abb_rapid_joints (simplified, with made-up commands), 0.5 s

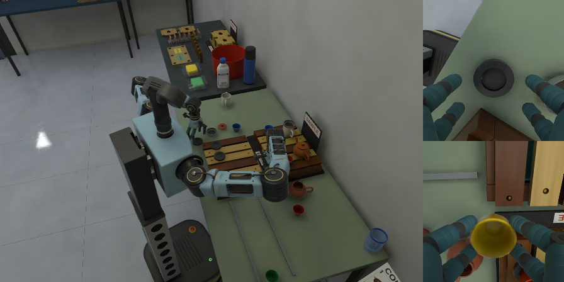R joints 106 48 -111 106 98 -79 -17, 466 -195 973, 1 -1 -100, 30 95 0, 34, tips 19 -25 131, 19 25 130, -19 26 131, -19 -26 131. L joints 68 86 -87 136 -105 78 72, 321 291 895, 0 0 -100, 94 34 0, 69, tips 19 43 131, 19 -43 131, -19 -43 131, -19 43 131. Torso joints 713. Base. Camera -203 -870 2072, 34 63 -70, 86 -51 -4
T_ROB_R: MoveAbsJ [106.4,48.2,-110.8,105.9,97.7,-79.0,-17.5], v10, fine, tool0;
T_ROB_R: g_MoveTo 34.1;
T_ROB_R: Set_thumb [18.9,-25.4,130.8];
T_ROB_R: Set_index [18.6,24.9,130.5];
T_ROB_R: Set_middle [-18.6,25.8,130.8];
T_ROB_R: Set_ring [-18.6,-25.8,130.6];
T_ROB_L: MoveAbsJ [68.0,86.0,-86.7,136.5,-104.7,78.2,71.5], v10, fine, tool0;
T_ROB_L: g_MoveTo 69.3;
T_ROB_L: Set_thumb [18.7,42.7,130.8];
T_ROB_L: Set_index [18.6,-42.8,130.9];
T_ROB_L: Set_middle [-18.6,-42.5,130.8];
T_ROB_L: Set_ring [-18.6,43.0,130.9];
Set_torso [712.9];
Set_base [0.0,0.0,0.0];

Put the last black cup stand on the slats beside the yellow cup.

T_ROB_R: MoveAbsJ [105.4,30.1,-107.0,111.3,99.2,-76.7,5.6], v300, fine, tool0;
T_ROB_R: g_MoveTo 19.3;
T_ROB_R: Set_thumb [18.8,-23.5,130.4];
T_ROB_R: Set_index [18.6,21.3,129.5];
T_ROB_R: Set_middle [-18.6,21.3,129.8];
T_ROB_R: Set_ring [-18.6,-21.2,129.4];
T_ROB_L: MoveAbsJ [67.8,86.2,-86.9,136.5,-105.1,77.9,71.6], v10, fine, tool0;
T_ROB_L: g_MoveTo 69.0;
T_ROB_L: Set_thumb [18.8,42.4,130.8];
T_ROB_L: Set_index [18.6,-43.0,131.1];
T_ROB_L: Set_middle [-18.6,-43.3,130.7];
T_ROB_L: Set_ring [-18.6,43.3,130.9];
